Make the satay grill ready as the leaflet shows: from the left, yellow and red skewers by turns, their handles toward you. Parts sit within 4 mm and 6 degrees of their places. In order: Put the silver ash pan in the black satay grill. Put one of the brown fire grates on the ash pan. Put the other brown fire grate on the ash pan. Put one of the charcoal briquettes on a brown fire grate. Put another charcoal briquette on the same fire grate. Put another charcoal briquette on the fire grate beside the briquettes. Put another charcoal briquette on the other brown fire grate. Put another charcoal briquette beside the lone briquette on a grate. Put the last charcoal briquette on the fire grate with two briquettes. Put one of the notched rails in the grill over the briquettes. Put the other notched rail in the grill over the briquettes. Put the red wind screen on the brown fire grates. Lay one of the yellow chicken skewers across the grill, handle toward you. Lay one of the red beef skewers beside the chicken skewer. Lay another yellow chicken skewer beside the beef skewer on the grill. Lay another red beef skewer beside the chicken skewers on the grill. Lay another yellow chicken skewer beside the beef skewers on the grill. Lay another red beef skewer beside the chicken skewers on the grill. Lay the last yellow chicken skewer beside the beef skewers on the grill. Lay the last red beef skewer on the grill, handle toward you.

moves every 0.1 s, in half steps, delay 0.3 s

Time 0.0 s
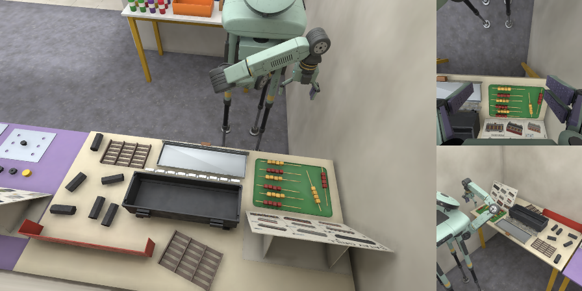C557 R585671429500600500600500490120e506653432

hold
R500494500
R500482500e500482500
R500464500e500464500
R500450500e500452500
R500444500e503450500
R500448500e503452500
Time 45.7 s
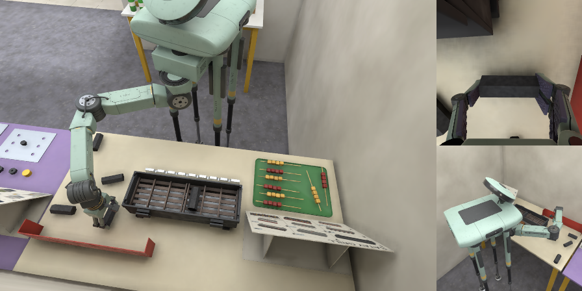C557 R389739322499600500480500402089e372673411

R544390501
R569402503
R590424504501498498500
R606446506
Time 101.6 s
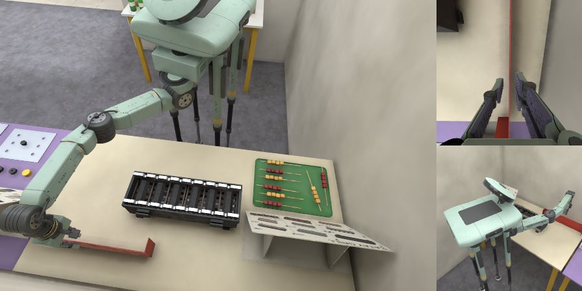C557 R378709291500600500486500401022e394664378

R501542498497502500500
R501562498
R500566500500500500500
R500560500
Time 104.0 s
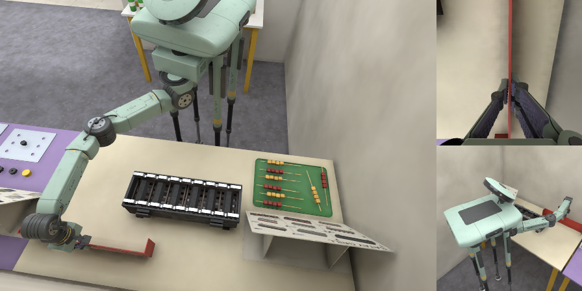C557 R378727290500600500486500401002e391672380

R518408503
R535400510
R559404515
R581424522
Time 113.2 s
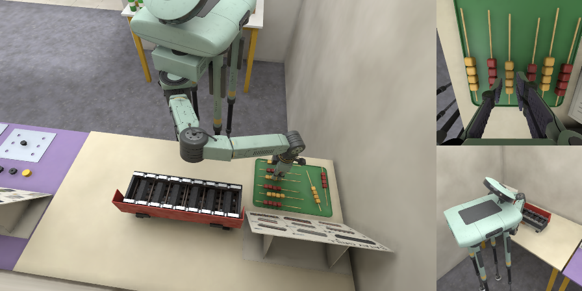C557 R569731366500600500485500401026e480659356

R492532497500502500500
R496540499
R500538500
R502528501
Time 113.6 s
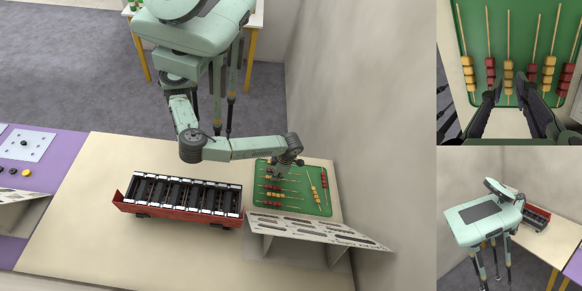C557 R568733366500600500485500401026e480660355

R500516500
hold
hold
hold
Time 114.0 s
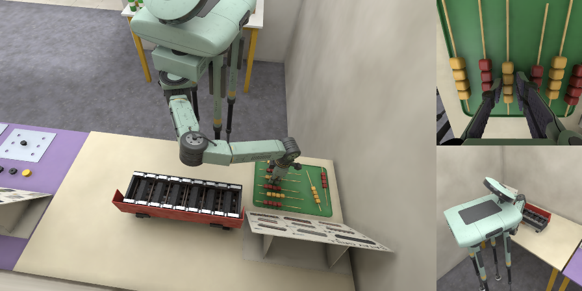C557 R568741366500600500485500401026e480664355

R500498500500500500489
hold
hold
hold
hold
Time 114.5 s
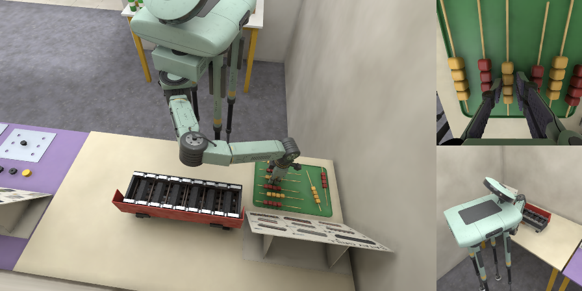C557 R568740366500600500484500401021e480664355

hold
R500488500500500500496
R500466500
R495438496500496500500
R491412493500490500500
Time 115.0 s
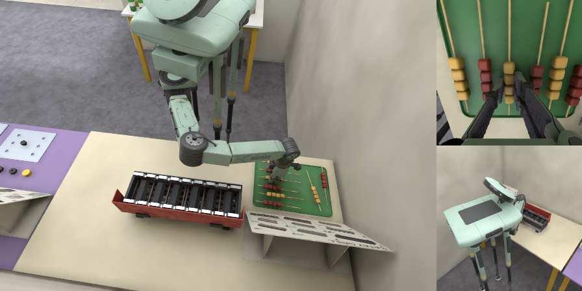C557 R568740366500600500484500401018e480664355

R477396484500480500500
R460398474500468500500
R439414461502454501500
R424434451502440501500
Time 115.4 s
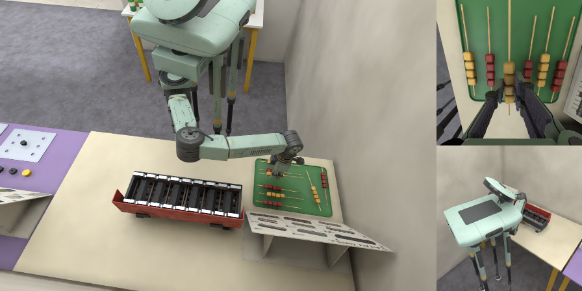C557 R566723364500600500492500400017e476655356

R415458447502432501500
R410476443499428502500
R408486442499426502500
R410490440499428502500
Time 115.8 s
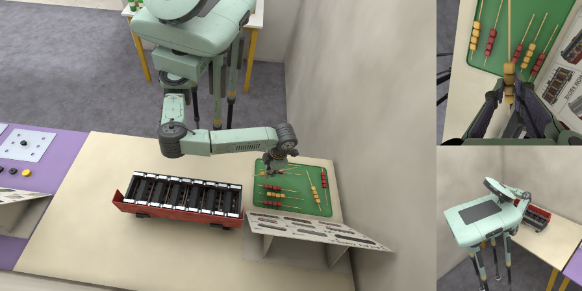C557 R551708355501600500532500405017e460651355

R410490440502428501500
R407490441502426501500
R415492447499432502500
R426496452499440502500
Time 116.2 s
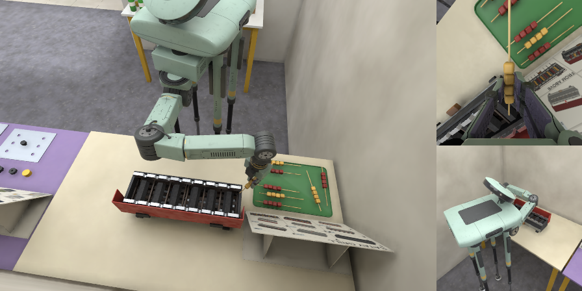C557 R534705344500600500571500430017e447654355

R439510461499448502500
R452530468499460502500
R469544478500474500500
R486546489500488500500
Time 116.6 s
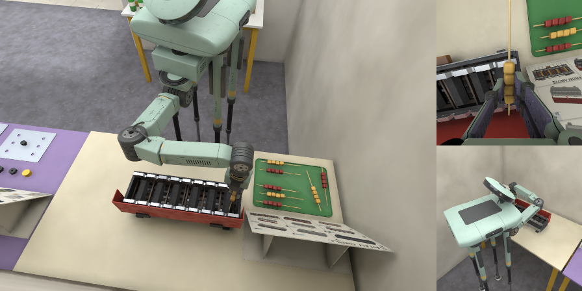C557 R517704333500600500595500470017e432658356

R497534498
R500518500499498502500
hold
hold
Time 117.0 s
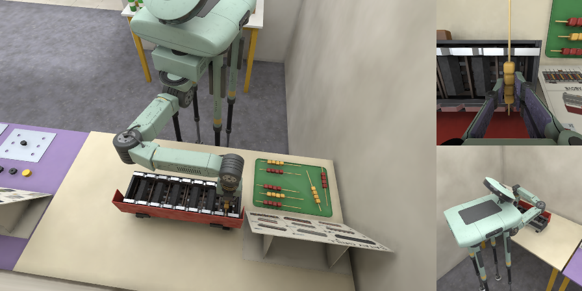C557 R511713329500600500599500486017e426665357

R500502500500500500514
R500500500500500500508
hold
hold
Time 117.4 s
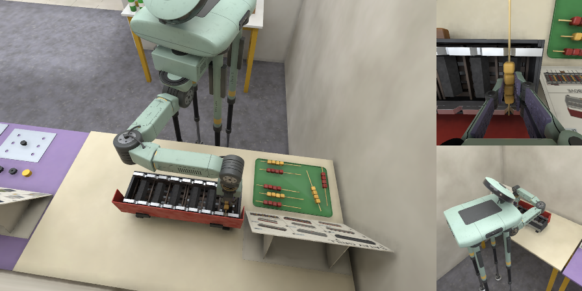C557 R511714329500600500599500487018e426665357

R500496500
R502478501
R505454504500504500500e507486501
R519438515500514500500e518476499
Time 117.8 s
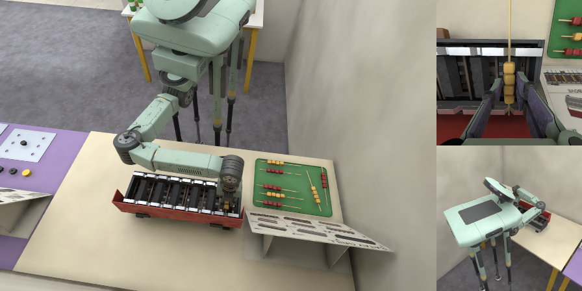C557 R511713329500600500599500487026e426665357

R533444526500526500500e528466499
R551470539500538500500
R562502548500546500500
R573530556500554500500
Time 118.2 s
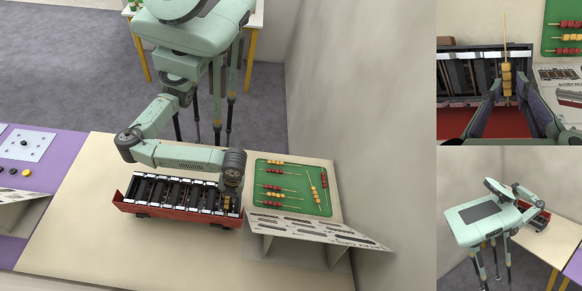C557 R514704331500600500598500480026e428662357

R582544564500562500500
R587548567501566498500
R590548567501566498500
R590550570501568498500
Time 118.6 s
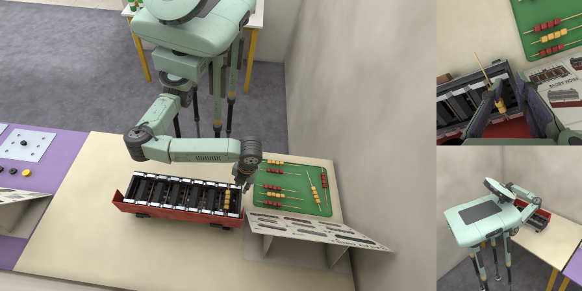C557 R529707343499600500582500442026e441657355

R589550569498568499500
R590552570498568499500
R590550567501568498500
R585546563501564498500
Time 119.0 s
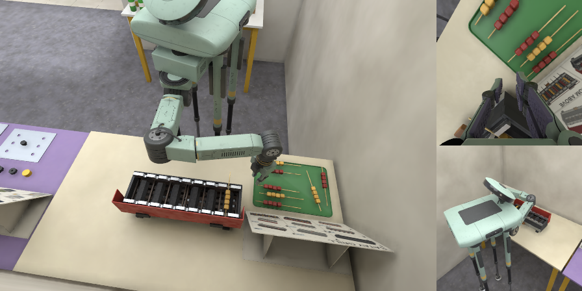C557 R548717358499600500545500411026e458657353

R579544561498560499500
R562534548498548499500
R543524533500534497500
R520510513500516497500
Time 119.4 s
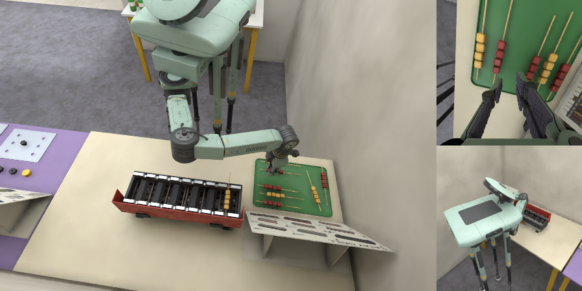C557 R566727371499600500501500400026e478658356

hold
hold
hold
R496510499
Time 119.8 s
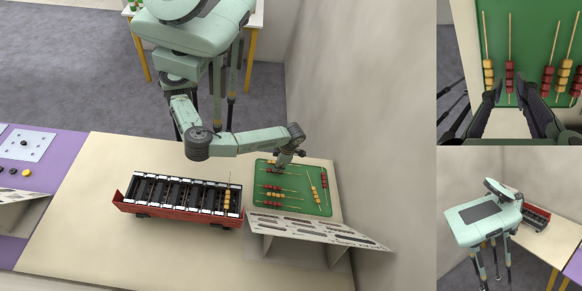C557 R572731376500600500485500401026e484659357

R492522501502500501500
R493534499
R497540500
R500538500
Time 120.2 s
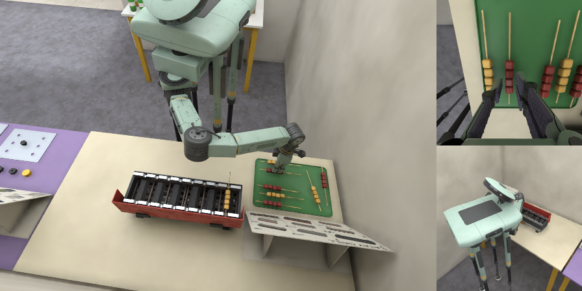C557 R571732375500600500485500401026e484659357

R500530500
R500516500
hold
hold
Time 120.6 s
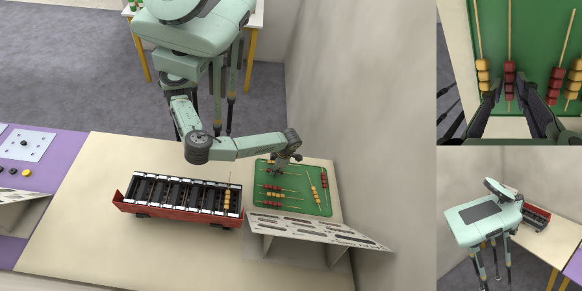C557 R571739375499600500485500401025e484663356

hold
R500500500500500500489
hold
hold
hold
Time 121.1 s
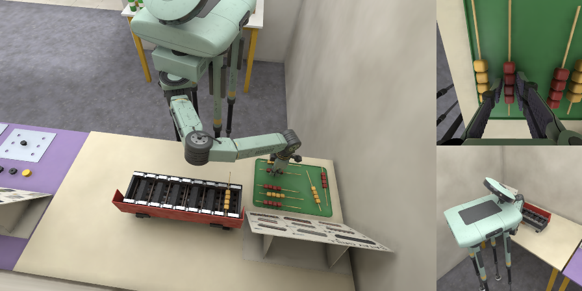C557 R571741376499600500485500401025e484664356

hold
hold
R500488500500500500496
R500466500
R495436496500498500500
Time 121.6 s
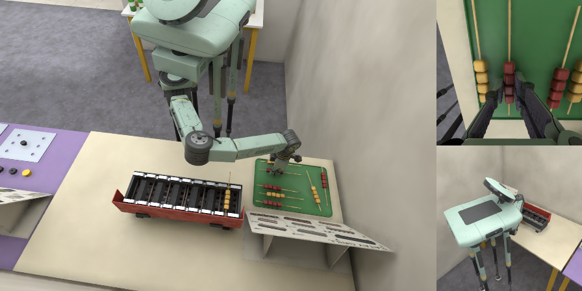C557 R571741376500600500485500401018e484664356

R489410491500492500500
R475396483500484500500
R455396473500472500500
R437410461502460501500
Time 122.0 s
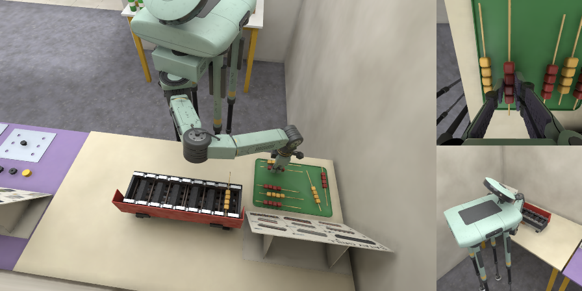C557 R570729375500600500488500401017e482658357

R420434450502450501500
R407454441499442502500
R402476440499440502500
R399488437500436503500
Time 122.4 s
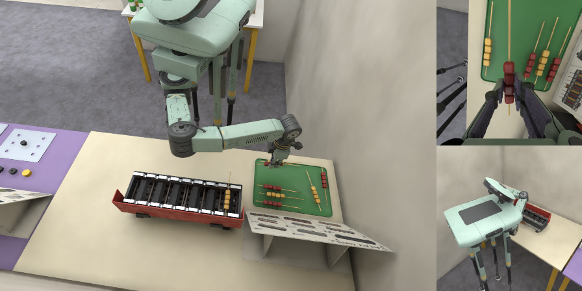C557 R560711369500600500510500400017e472652356

R399494437502436501500
R401494436502436501500
R399492434499436502500
R401494439499438502500
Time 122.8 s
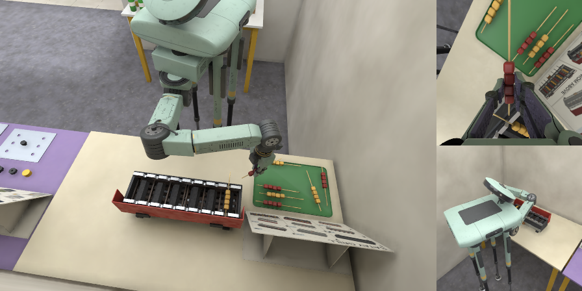C557 R539706356500600500551500414017e452653355

R401494439499438502500e418514520
R406496442500442503500e426498527
R418496449500448503500e442500523
R432510457500456500500e451516518
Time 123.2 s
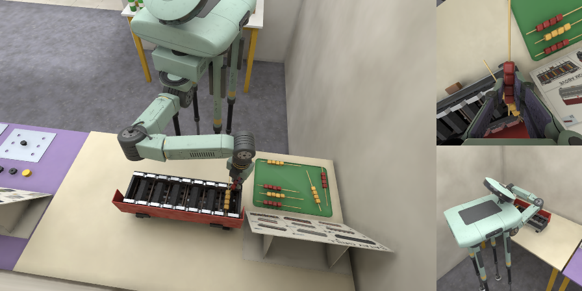C557 R515704341501600500587499451017e428659358

R449532468500466500500
R466548479500478500500
R483548489499488502500
R495536496
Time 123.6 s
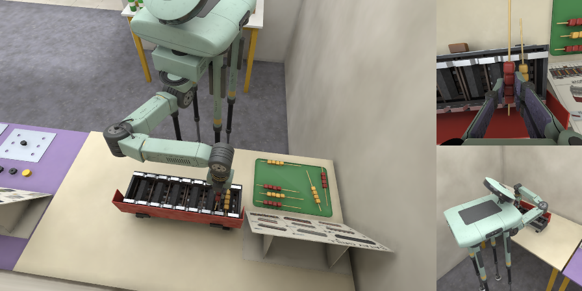C557 R501707332500600500598500481017e417662362

hold
R500504500
hold
hold
